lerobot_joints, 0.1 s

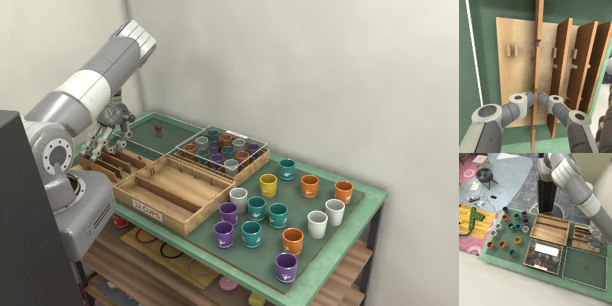R joints 13 73 49 73 -69 74 -135, 662 190 63, -15 7 -99, -89 42 17, 0, tips 0 -13 175, 30 119 162, 0 10 177, -30 119 162. Torso joints 847. Base. Camera -530 -535 835, 83 21 -52, 22 -98 -5
{"j1.pos": 12.6, "j2.pos": 73.2, "j3.pos": 49.5, "j4.pos": 73.4, "j5.pos": -68.5, "j6.pos": 73.9, "j7.pos": -134.7, "grip.pos": 0, "thumb_x.pos": 0.0, "thumb_y.pos": -12.6, "thumb_z.pos": 175.1, "index_x.pos": 30.3, "index_y.pos": 119.3, "index_z.pos": 161.7, "middle_x.pos": 0.0, "middle_y.pos": 9.8, "middle_z.pos": 177.2, "ring_x.pos": -30.3, "ring_y.pos": 119.2, "ring_z.pos": 161.8, "t1.pos": 846.9, "forward.pos": 0.0, "left.pos": 0.0, "turn_left.pos": 0.0}

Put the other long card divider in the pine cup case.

{"j1.pos": 12.7, "j2.pos": 72.8, "j3.pos": 49.6, "j4.pos": 73.6, "j5.pos": -68.4, "j6.pos": 74.1, "j7.pos": -134.8, "grip.pos": 0, "thumb_x.pos": 0.0, "thumb_y.pos": 7.4, "thumb_z.pos": 165.2, "index_x.pos": 30.3, "index_y.pos": 111.3, "index_z.pos": 167.7, "middle_x.pos": 0.0, "middle_y.pos": -19.5, "middle_z.pos": 160.1, "ring_x.pos": -30.3, "ring_y.pos": 111.2, "ring_z.pos": 167.8, "t1.pos": 847.0, "forward.pos": 0.0, "left.pos": 0.0, "turn_left.pos": 0.0}
